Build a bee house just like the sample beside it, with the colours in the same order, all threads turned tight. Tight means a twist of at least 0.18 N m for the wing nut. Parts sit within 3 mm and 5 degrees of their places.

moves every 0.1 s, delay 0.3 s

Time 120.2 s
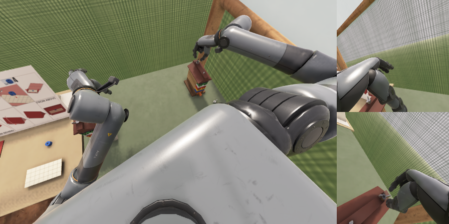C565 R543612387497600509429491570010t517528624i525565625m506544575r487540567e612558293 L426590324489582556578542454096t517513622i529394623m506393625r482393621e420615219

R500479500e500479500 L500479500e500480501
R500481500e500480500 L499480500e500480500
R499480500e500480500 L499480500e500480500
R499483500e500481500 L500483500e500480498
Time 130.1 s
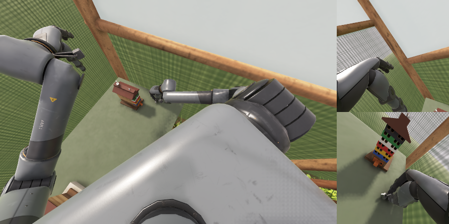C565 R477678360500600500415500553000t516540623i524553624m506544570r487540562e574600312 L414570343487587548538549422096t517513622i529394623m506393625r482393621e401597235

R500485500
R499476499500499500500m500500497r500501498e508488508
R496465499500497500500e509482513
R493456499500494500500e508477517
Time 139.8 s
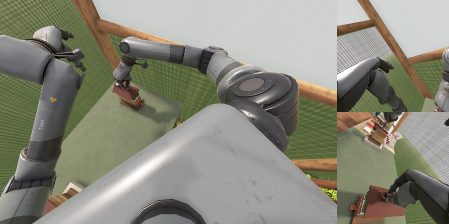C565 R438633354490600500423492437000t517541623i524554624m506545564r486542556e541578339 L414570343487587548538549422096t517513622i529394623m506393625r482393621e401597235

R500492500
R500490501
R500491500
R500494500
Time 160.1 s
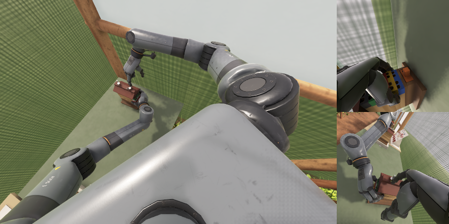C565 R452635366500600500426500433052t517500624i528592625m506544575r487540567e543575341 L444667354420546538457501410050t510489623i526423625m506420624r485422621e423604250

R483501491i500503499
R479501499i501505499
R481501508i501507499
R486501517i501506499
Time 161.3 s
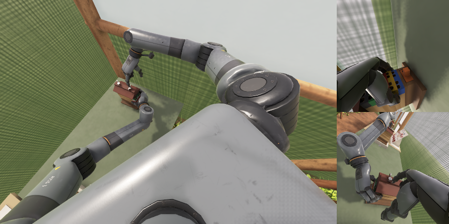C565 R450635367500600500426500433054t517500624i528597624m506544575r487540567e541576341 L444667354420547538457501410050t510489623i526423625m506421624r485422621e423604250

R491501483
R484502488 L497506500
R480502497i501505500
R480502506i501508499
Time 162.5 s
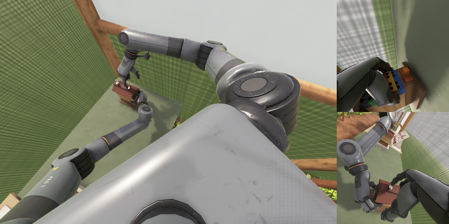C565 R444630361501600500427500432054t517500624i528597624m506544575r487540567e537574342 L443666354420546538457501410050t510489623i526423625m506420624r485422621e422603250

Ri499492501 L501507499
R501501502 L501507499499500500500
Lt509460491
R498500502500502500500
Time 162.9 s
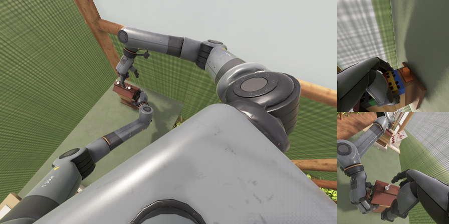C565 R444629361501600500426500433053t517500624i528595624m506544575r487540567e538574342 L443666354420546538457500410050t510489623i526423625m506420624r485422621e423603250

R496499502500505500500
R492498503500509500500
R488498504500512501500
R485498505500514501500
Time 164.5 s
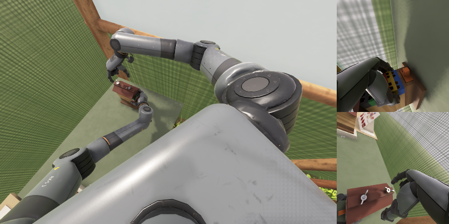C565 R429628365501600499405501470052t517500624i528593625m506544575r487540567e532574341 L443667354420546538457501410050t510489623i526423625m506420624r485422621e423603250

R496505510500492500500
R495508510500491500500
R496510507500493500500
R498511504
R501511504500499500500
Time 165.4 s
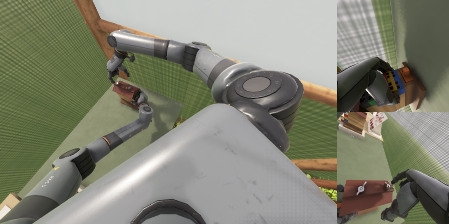C565 R427634369500600500409500458052t517500624i528593625m506544575r487540567e524575340 L443667354420546538457501410050t510489623i526423625m506420624r485422621e423603250

R519501500i500497501
R517501491
R510501485i500495501
R501501481i500495501e511500501
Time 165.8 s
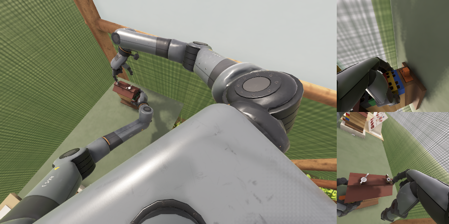C565 R433634374500600500409500458054t517500624i528596624m506544575r487540567e529575341 L444667354420546538457501410050t510489623i526423625m506420624r485422621e423603250

R490501483
R483501489i500501500
R480501498i500504499
R480501507i501508499
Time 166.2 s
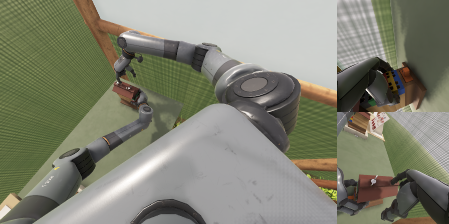C565 R435634367500600500409500459050t517500624i527589626m506544575r487540567e534576341 L443667354420546538457501410050t510489623i526423625m506421624r485422621e423603250

R484501518i501513499 L502507499
R491502525i501513499 L502507499
R504503522i501506499 L502507499
R515501515
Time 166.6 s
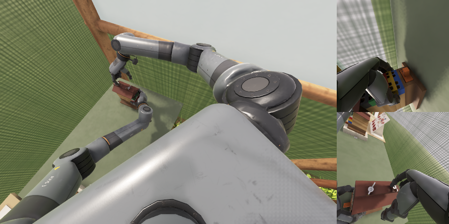C565 R429634366500600499410500457048t517500624i527584626m506544575r487540567e527576341 L442667354420546538457500410050t510489623i526423625m506420624r485422621e422603251

R520500506i500497500
R520501496i499494501
R515501488i499494501
R507501483i499494501 L501506499
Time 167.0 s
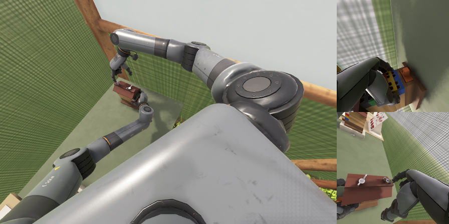C565 R431635374500600500409500458056t517500624i529601624m506544575r487540567e525574340 L444667354420546539457501410050t510489623i526423625m506420624r485422621e424604250

R497503480i500495501
R488502484
R482501492
R479501501i500504500
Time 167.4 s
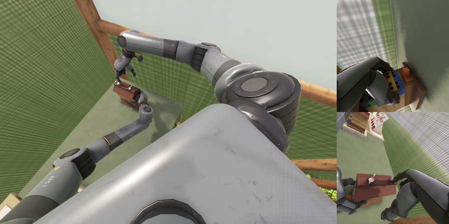C565 R436634369500600500409500459051t517500624i528592625m506544575r487540567e534576341 L443667354420546538457501410050t510489623i526423625m506421624r485422621e423604250

R481501512i501508499
R487502520i501510499
R498502522i501506499 L501507499
R508500520
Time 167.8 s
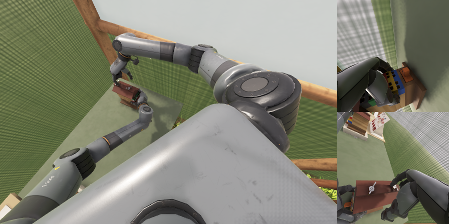C565 R429634366500600500409500458049t517500624i527588626m506544575r487540567e526576340 L443667354420546538457501410050t510489623i526423625m506420624r485422621e423604251

R516500512i500499500e511496504
R520501503i500496501
R517501493i500495501
R511501486i500494501
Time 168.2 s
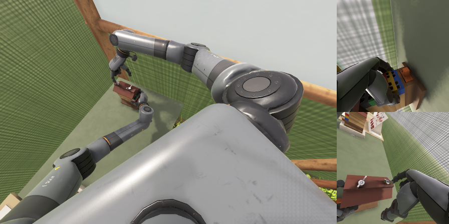C565 R430635374500600500409500458055t517500624i528599624m506544575r487540567e526574340 L444667354420546538457501410050t510489623i526423625m506420624r485422621e424604250

R503501482
R495502481i500496500
R486501487
R480501495i500502500 L501506499
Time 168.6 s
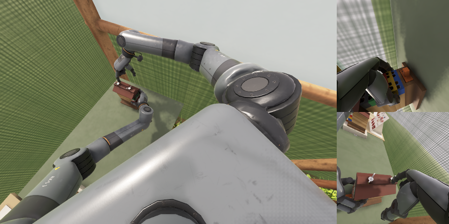C565 R436635370500600500409500459052t517500624i528593625m506544575r487540567e534576341 L444667354420546538457501410050t510489623i526423625m506421624r485422621e423604250

R479501504i500504500
R482502514i501510500
R490503521i501511499
R498504523i501512499 L501507499
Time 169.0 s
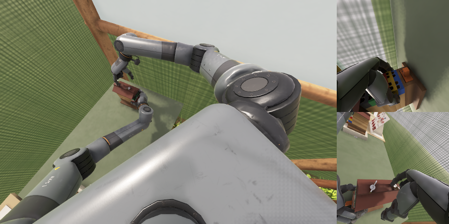C565 R432635365501600500409500458047t517500624i527584625m506544575r487540567e531576341 L443667354420546538457501410050t510489623i526423625m506420624r485422621e423604250

R509502518i500505499 L501508499
R518500509i500501500
R520501499i500496501 L500507499
R517501491i499494501 L500506499
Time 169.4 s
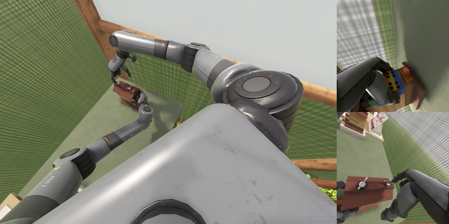C565 R428635372500600500409500458054t517500624i528597624m506544575r487540567e524575340 L444667354420546538457501410050t510489623i526423625m506420624r485422621e424604250

R509502484i499494501e520502502
R500503480i499494501e511501501
R491503481
R483500489
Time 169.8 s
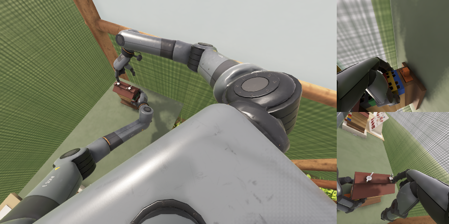C565 R436634372500600500409500459054t517500624i528597624m506544575r487540567e533576341 L444667353420546538457501410050t510489623i526423625m506421624r485422621e423604250

R480501497
R479501506i501509499
R483502517i501515499
R488502524i502518498 L502509499
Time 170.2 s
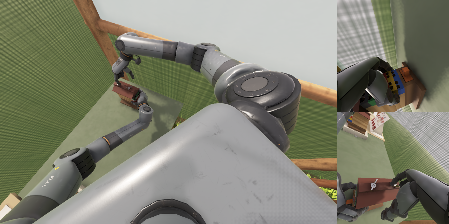C565 R432635366501600500409501458047t517500624i527583626m506544575r487540567e530576341 L443667354420546538457500409050t510489623i526423625m506420624r485422621e422604250

R498503525i502519498
R507504523i502516497 L504511499
R513504518i501514498 L506510499
R514503509i501509498
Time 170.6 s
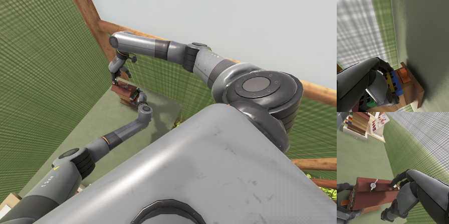C565 R429634370501600498410500456049t517500624i527587625m506544575r487540567e523575341 L442665355419545539457501410050t507489622i526423625m506420624r485422621e422603252

R509502498i500504499 L504508499
R503500490i500499500
R500495492i500498501 Lt511460490m500511498r500505500
R499490496i500497501 L500503499
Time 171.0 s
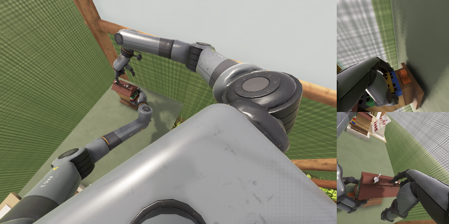C565 R436635371500600499411500455057t517500624i529602623m506544575r487540567e531576341 L443666354420546539457500410050t507489622i526424625m506420624r485421621e422603250

R499488499i500496501 L500504499t507460490
R498488499i499494501e501493503 L500505499
R491493494e496494502 L500506500
R484498489i500497500 L500507500
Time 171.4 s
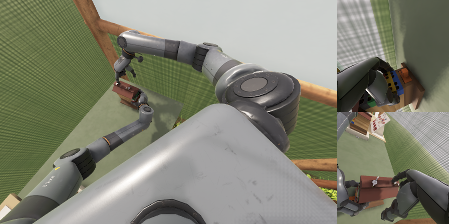C565 R437633368500600500409500458055t517500624i528600624m506544575r487540567e535576341 L444667353420546538457499410050t510489623i526423625m506420624r485422621e424604250

R488500491
Ri500499500
R500501502
hold
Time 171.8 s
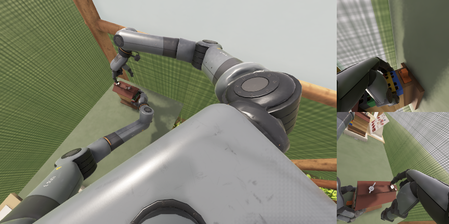C565 R432630365500600500409500458052t517500624i528593625m506544575r487540567e533574342 L444668354420545538457501410050t508488623i526423625m506420624r485421621e424604250

R499501503 Lt508461491r501506499
R494503510500496500500
R489504517500493500500
R487506520500492500500
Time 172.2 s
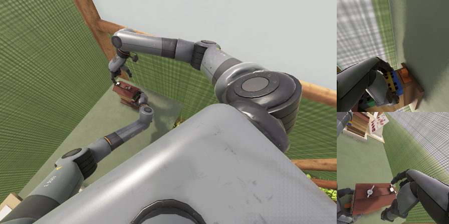C565 R432629365500600500409500458052t517500624i528593625m506544575r487540567e532574342 L444668354420545538457501410050t508488623i526423625m506420624r485421621e424604250

R488509519500492501500
R493512512 Lt507461491
R499513506500499500500
R507510507
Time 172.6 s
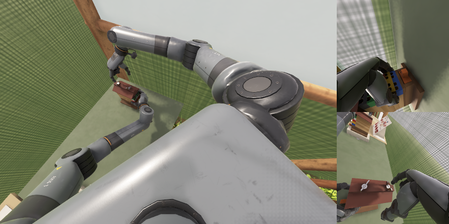C565 R428631371500600500413500451052t517500624i528593625m506544575r487540567e523573340 L444668354420546538457501410050t508488623i526423625m506420624r485422621e424604250

R512504509
R516502506
R517501500
R515501493 L499506499
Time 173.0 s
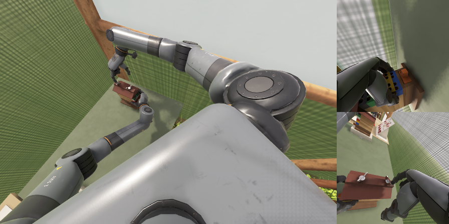C565 R428635375500600500415500447052t517500624i528593625m506544575r487540567e517573339 L444668354420546538457501410050t507488622i526423625m506420624r485422621e424604250

R511501487
R503502484i500498501
R495501483
R487501487e494498501 Lt506461491i499520495
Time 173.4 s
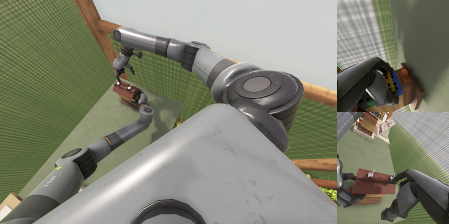C565 R435635373499600500415500448052t517500624i528594625m506544575r487540567e528575340 L444668354420546538457501410050t507488622i526423625m506420624r485422621e424604250

R482501493
R481501502i500504499
R483500508i501505499
R489495509i501505499
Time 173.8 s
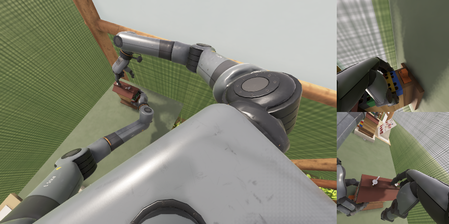C565 R432635367500600500415500447050t517500624i527589626m506544575r487540567e526575340 L443668354420546538458501409050t507488622i526423625m506420624r485422621e424604250

R495490506 L500507500
R499488505
R500489503 L499507499
R500493502i500498500
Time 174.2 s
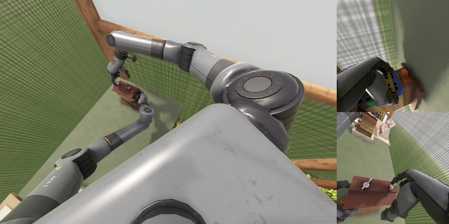C565 R427635368500600499415500447052t517500624i528593625m506544575r487540567e521574339 L444668354420546539457502410050t507488622i526423625m506420624r485421621e424604250

Ri500498500
hold
hold
R499501501500499500500t500503500i500496500
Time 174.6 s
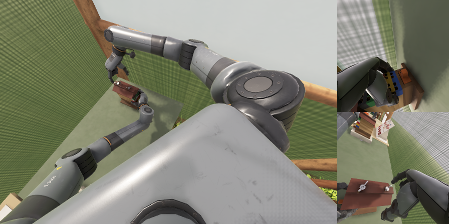C565 R427630369500600500415500447053t517500624i528595625m506544575r487540567e521572340 L444668354420546539458502409050t506488622i526423625m506420624r485421621e424604250

R498501500500497500500t500508500i499490500
R497500499500496500500t500512500i499487500
R497499498500495500500t500512500i499487500
R497499498499495500500t500511500i499488500
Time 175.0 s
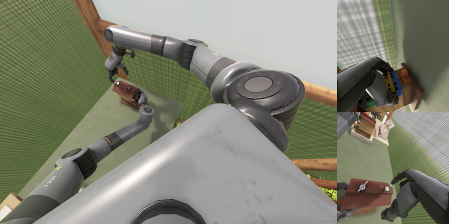C565 R427630369500600500416500446050t517501624i528591625m506544575r487540567e521572340 L444668354420546539458502409050t506488622i526423625m506420624r485421621e424604250

R497500499499495500500t500510500i499488500
R497500499500495500500t500508500i499489500
R497499498500495500500t500507500i500496500
R497500498500495500500t500501500
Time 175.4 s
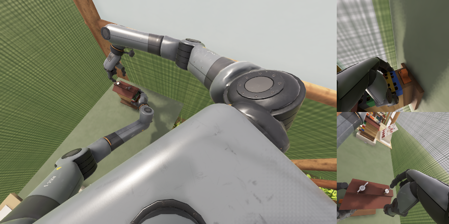C565 R425629367499600499420499439025t517516624i526573625m506544575r487540567e517571339 L444668354420546539458502409050t506488622i526423625m506420624r485421621e424604250

R497501498500494500500t500502499i500495499m500500499r500500499
R497502498500494499500t500501500i500498500m500500501r500501500
R496502498500494500500t500504500r500500501
R496502498500493500500t500504500m500500501r500500501
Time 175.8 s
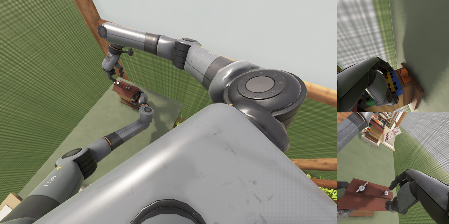C565 R424629366499600500426499433017t517522624i525568625m506544574r487540566e514570339 L444668354420546539458502409050t506488622i526423625m506420624r485421621e424604250

R497502499500493500500t500502500i500498500m500500499r500499500
R497503498500494500500t500506499i499493499m500500497r500500497 Lt506461491r501506499
R497503499500494500500t500501500i500499500m500500499r500500499
R497502499500495499500i500503500m500500501r500500501
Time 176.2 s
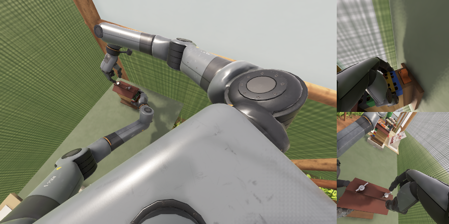C565 R423630364499600500433499426013t517525623i525566625m506544575r487540567e509569337 L444668354420546539458502409050t506488622i526423625m506420624r485421621e424604250

R498501499500496499500
R499501500r500500501
hold
hold
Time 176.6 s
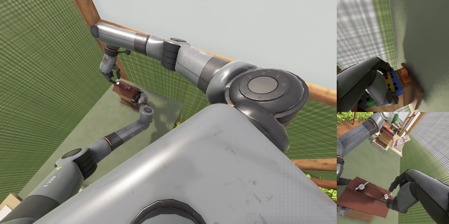C565 R422630363500600500438500421011t517527623i525565625m506544574r487540566e505568335 L444668354420546539458502409050t506488622i526423625m506420624r485421621e424604250

R500506501t500505500i500497500
R500511501
R500513501i500496500
R499511501t499500500i500500501
R500507501t500506498i499494498m500500499r500500499
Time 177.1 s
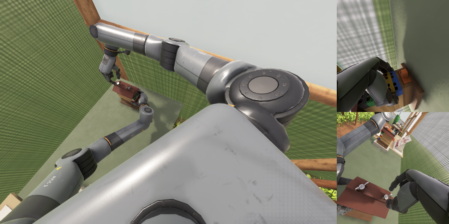C565 R422632363500600500439500421009t517529623i525565625m506544575r487540567e503568334 L444668354420546539458502409050t506488622i526423625m506420624r485421621e424604250

Rt500501500i500498500m500501500r500501500
R500501502t501504499i500495498m500500499r500500499
Rt501509498i499491497m500500497r500500497
Rt502514495i499486494r500500497
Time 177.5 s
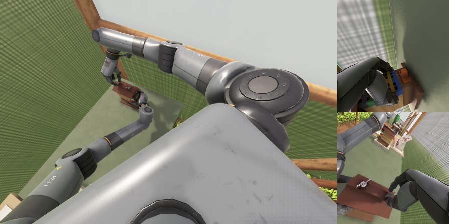C565 R422635363500600500439500421005t517532623i525563625m506544575r487540567e502569333 L444668354420546539458502409050t506488622i526423625m506420624r485421621e424604250

R499501502500502500500t500506498i499494498m500500497r500500497
R500502503500512500500t500501500m500500497r500500497
R501502503500523500500t500499500i500499500m500500497e540513515
R502502502499529501500t500498501m500500497r500500497
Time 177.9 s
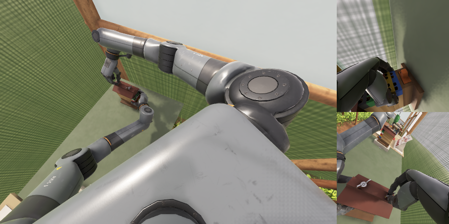C565 R422635363500600500439500421000t518541621i524555622m506544572r487540564e503569334 L444668354420546539458502409050t506488622i526423625m506420624r485421621e424604250

R501502502499530501500t500497501i500502501m500500497r500500497
R501502502499529500500t500496502m500500497r500501498
R501502502500529500500t501495502i500503502m500500499
R501502502500530501500m500500501r500501501
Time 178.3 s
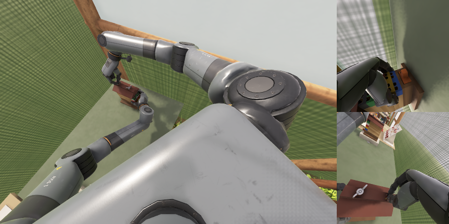C565 R422635363500600500419500441000t517540621i524554622m506544569r487540561e516573338 L444668354420546539458502409050t506488622i526423625m506420624r485421621e424604250

R501503502500530501500t501495501i500504501m500500503r500500503
R501503502499529500500t502495501m500500504
R501503501499529500500i500504501r500499503
R501502501500530500500t502494502m500500503
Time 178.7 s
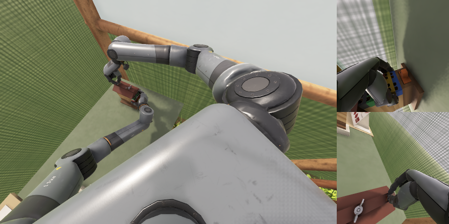C565 R422634363500600500402500482000t515539622i524556623m506544567r487541559e529577340 L444668354420546539457502410050t506488622i526423625m506420624r485421621e424604250

R502502501500530500500r500500502
R501503500500529500500m500500502r500500502
R501503500500529500500
R501503500500530499500i500502501e491512491
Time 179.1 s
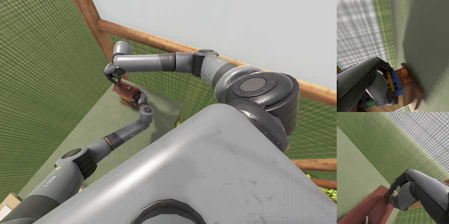C565 R423634363499600500405500531000t515538622i525558624m506544571r487540563e534583337 L444668354420546539457502410050t506488622i526423625m506420624r485421621e424604250

R501503499500530499500m500500501
R501503499500530499500r500500501
R501503499500530499500
R501503499500530499500
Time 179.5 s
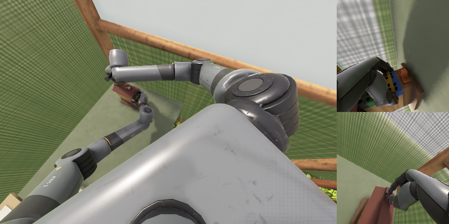C565 R423634363499600500423500564000t514538622i525558624m506544573r487540565e532587335 L444668354420546539457502410050t506488622i526423625m506420624r485421621e424604250

R500503499499530499500
R500503499499530499500e475503489
R500502499500528499500
R500502499500522499500
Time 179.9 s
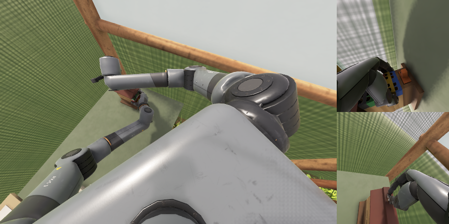C565 R423635363499600500458500591000t513538622i525559625m506544573r487540565e525592330 L444668354420546539457502410050t506488622i526423625m506420624r485421621e424604250

R500503499500515499500
R500502499500511499500
R500502499499510499500
R500503499499510499500
